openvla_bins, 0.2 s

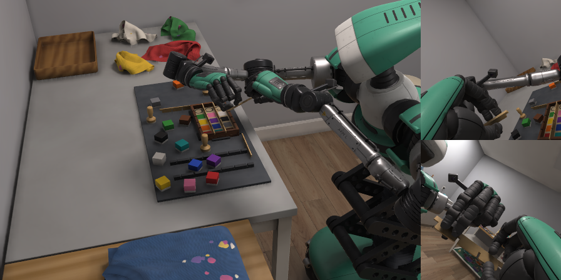R 64 -83 1311, 53 85 -3, 47 -32 -82, 5, tips 18 32 107, 19 59 108, 6 45 63, -10 43 56, -22 42 51. L 121 -118 1344, -42 33 85, 54 84 -6, 8, tips 15 -36 125, 24 -58 126, 6 -59 125, -10 -40 66, -22 -39 60. Base. Camera 1721, -4 -82 -56

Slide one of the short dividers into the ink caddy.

128 128 128 128 128 128 1 128 128 128 128 128 128 128 128 128 128 128 128 128 128 128 128 128 128 128 128 128 0 128 126 128 128 131 128 128 130 128 128 128 128 128 128 128 128 128 128
